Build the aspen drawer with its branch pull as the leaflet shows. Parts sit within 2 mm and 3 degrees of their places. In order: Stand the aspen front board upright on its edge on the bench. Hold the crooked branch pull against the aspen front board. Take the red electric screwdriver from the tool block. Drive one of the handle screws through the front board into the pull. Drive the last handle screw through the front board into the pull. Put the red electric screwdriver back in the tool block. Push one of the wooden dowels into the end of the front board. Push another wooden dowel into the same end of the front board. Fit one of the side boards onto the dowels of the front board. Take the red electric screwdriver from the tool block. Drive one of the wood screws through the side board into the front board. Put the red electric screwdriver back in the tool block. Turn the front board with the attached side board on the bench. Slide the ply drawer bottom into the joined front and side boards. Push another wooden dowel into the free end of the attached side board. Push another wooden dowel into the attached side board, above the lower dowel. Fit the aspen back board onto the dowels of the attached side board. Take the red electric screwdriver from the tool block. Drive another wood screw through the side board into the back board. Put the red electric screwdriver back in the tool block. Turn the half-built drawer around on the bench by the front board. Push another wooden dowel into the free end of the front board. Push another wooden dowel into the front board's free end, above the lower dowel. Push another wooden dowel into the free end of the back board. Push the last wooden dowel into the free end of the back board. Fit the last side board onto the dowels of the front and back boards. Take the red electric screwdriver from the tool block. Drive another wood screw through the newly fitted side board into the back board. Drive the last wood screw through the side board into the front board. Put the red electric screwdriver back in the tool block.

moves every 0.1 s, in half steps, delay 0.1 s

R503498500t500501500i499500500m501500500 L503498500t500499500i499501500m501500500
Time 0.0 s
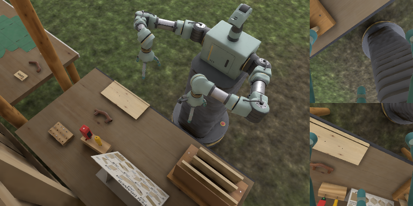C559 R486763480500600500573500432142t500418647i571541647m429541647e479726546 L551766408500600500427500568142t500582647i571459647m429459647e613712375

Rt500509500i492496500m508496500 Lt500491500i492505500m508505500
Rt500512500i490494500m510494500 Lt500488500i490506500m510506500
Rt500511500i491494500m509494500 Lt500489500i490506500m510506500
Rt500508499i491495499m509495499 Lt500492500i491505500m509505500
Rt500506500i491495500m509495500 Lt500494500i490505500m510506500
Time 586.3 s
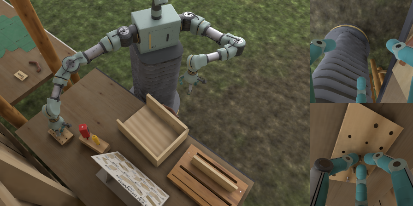C559 R345829398488598487432482429012t500486647i512507646m488507646e377744466 L554791462500600498494498400090t500553647i546473646m454474647e618729493

hold
hold
hold
R501500503t500505500i496498500m504498500
hold
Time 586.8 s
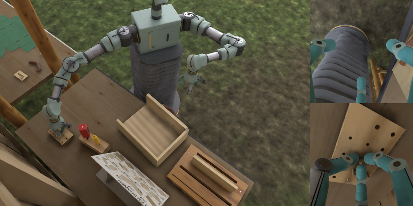C559 R345829398488598487432482429012t500486647i512507646m488507646e377744466 L554791462500600498494498400090t500553647i546473646m454474647e618729493

R501502503t500505500m504497500
Rt500505500i496498500m504497500
Rt500501500i499499500m501499499
Rt500503498i495497497m506497496
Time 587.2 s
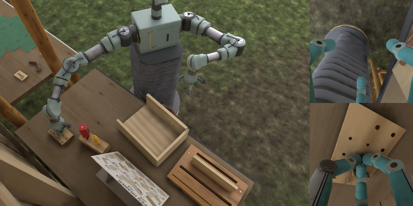C559 R345830398488598487432482429004t500492647i509505647m491505647e378744466 L554791462500600498494498400090t500553647i546473646m454474647e618729493

Rt500505496i491494494m510495493
Rt500507496i489494493m512494493
Rm510494494
hold
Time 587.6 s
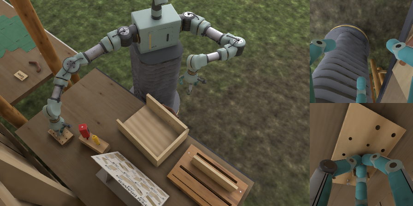C559 R345830398488598487432482429001t500492645i508504646m492504646e378744466 L554791462500600498494498400090t500553647i546473646m454474647e618729493

Rm510495494 L501498503500498500500
R501494503 L498498495500492500500
R501490503 L495496485501480503500
R501480503 L488496468503464503500
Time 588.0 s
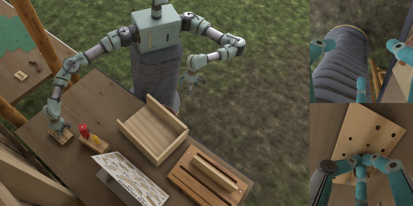C559 R345830398488598487432482429001t500493645i508504646m492504646e378744466 L554791462500600498495498400090t500553647i546473646m454474647e618729493

R501472503 L482494455504446506500
R501460504 L480492444507434505500
R502452505499498502500 L478490437507426505500
R505450504501494509500 L480488431507422505500
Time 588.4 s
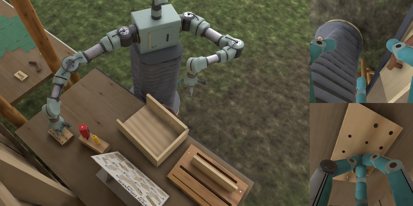C559 R345827398488598487432482429001t500492646i508504646m492504646e377743467 L552790456498600500518501402090t500553647i546473646m454474647e615731490

R507450505504488518500 L480488431508422503500
R511460504509478533500e493480508 L483486430506420500500
R518470504513470547500e496482499 L484486433505420498500
R522480504516462557500 L486488433505420498500
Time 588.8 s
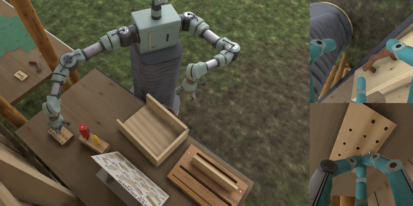C559 R346821398482597487437479426001t500493646i508504646m492504646e374740470 L549789446495600503555505417090t500553647i546473646m454474647e609732485

R525484502516456561500 L485490435503420497500
R527484501516454563500 L485492435504420495500
R531482503516452563500 L484496439502420494500
R535482502516450561500 L483500441500420494500
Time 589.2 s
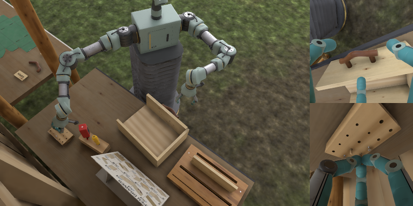C559 R348818398456589489461470413001t500493646i508504646m492504646e374739470 L546787435495600504584506446090t500553647i546473646m454474647e602733480

R539480503514448560500 L482504443500422494500
R545480504515446559500 L482506445500422494500
R549482505516444557500 L481510446500420494500
R555482507514444556500 L481512446498420493500
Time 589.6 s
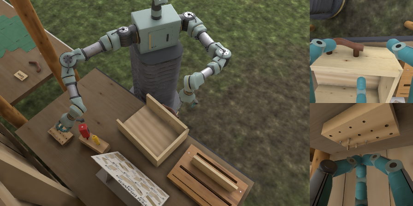C559 R353816398434573481495471404001t500493646i508504646m492504646e375739470 L544788426497600504599503484090t500553647i546473646m454474647e594734475

R561484509515442554500e507516492 L479516446498420495500
R566486511513442553500e506522494 L479518446496420494500
R570486512511440553500 L477520447495420496500
R575488516509438552500 L478520448495422496500
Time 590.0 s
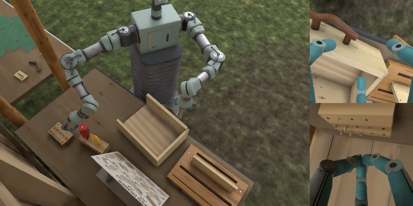C559 R360813398424555465531482406001t500493646i508504646m492504646e375741469 L541790417499600503597500525090t500553647i546473646m454474647e586736471

R578490519509438552500 L478520450497426497500
R583492523508438550500i489495494m510496495 L483518458496438499500
R587492525508436550500e502522501 L486512469498452499500
R589492530506436549500e497528509 L494506481498470499500
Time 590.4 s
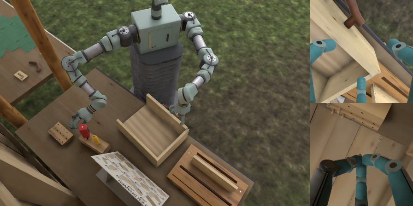C559 R372812400426536443561499421001t500493646i508504646m492504646e375744469 L537794409500600501580499560090t500553647i546473646m454474647e576739468

R592492533504436548500 L496502492
R595494538502436547500 L500500500498494499500
R597494539500434547500
R599496544500434547500e495524513
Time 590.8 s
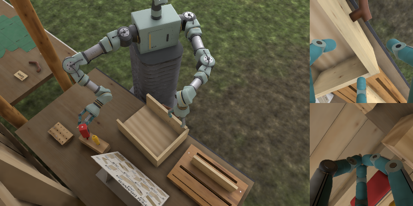C559 R385810403442522422581519445001t500493646i508505646m492505646e375748471 L536795407500600501571499570090t500553647i546473646m454474647e572740467

R600496547498434546500e495524515 L501496503
R600496553496434547500e494524517
R601496555494434547500e495520515
R602496560491434548500e495518515
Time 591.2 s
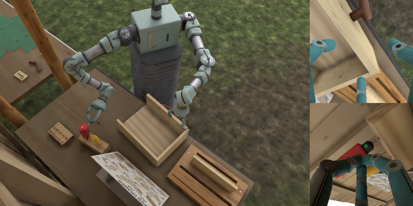C559 R401810409467511406588540474001t500493646i508505646m492505646e374751473 L536795407500600500571500570090t500553647i546473646m454474647e572740467

R602498564491434548500e494516517
R603500569489434547500e495514515
R603502573489436549500e495514515
R603504579486436550500e496512511
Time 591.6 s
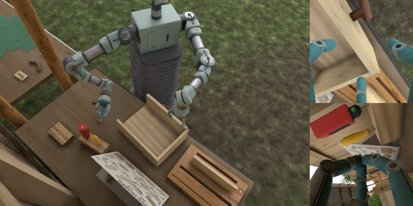C559 R417810417499503400580561501001t500493646i508505646m492505646e373754475 L536795407500600500571500570090t500553647i546473646m454474647e572740467

R606508585484438552500e499518510
R608514590483440553500
R610520595483442553500
R613526600481446553500e513536494
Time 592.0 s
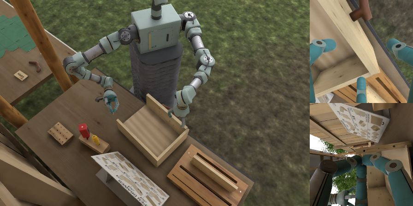C559 R433811429530500405558580518001t500493646i508505646m492505646e373756477 L536795407500600500571500570090t500553647i546473646m454474647e572740467

R616530603481450553500e517546495
R617538606481454553500
R617542608481458553500t500506497i488496493m511496494
R615548607482462551500e541578487
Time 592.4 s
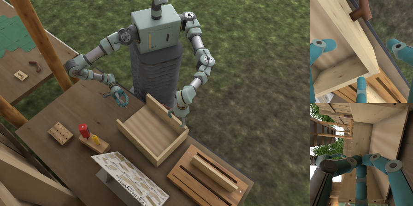C559 R450816444553504416528593522001t500493646i508505646m492505646e375763476 L536795407500600500571500570090t500553647i546473646m454474647e572740467

R613550604483468547500
R606550591485472541500
R595546572487478536500
R576538544491484526500
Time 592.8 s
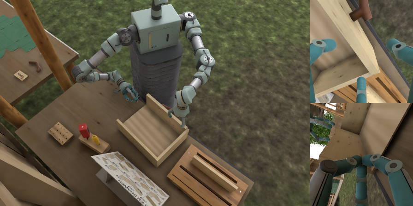C559 R468824460566512425501599516001t500493646i508505646m492505646e382775474 L536795407500600500571500570090t500553647i546473646m454474647e572740467

R557530518
R538520501
R524514494499498504500
R513506494
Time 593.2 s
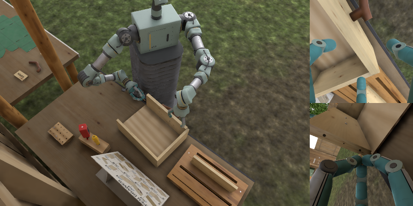C559 R478830465569516429489599512001t500493646i508505646m492505646e388784472 L536795407500600500571500570090t500553647i546473646m454474647e572740467

hold
R503498499
hold
Rt500505497i489494493m511495494
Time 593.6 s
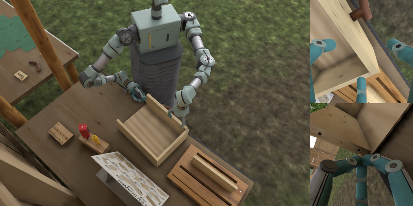C559 R479831464569517430488599512001t500493646i508505646m492505646e390784472 L536795407500600500571500570090t500553647i546473646m454474647e572740467

hold
L501500503t500496500i496502500m504502500
L498512499t500488500i490506500m510506500
L495528496t500488500i490506500m510506500
